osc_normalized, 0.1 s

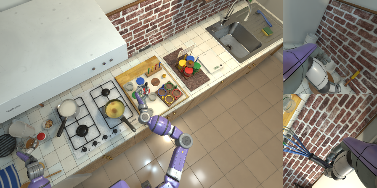R 662 -444 344, 44 -90 4, 90 44 1, 11, tips 15 32 124, 25 57 125, 5 59 125, -10 43 56. L 754 376 288, 80 -39 -46, -46 -89 -4, 69, tips 18 -7 124, 19 -91 126, 3 -91 126, -13 -92 122. Base. Camera 250 -140 1411, 33 -22 -92, -54 -84 1

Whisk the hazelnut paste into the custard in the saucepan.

[0.000, 0.000, 0.000, 0.000, 0.000, 0.000, 1.00, 0.000, 0.000, 0.000, 0.000, 0.000, 0.000, 0.000, 0.000, 0.000, 0.000, 0.000, 0.000, -0.002, 0.101, -0.029, -0.006, -0.004, 0.041, -0.14, 0.000, 0.000, 0.000, 0.000, 0.000, 0.000, 0.000, 0.000, 0.000, 0.000, 0.000, 0.000, 0.000, 0.000, 0.000]
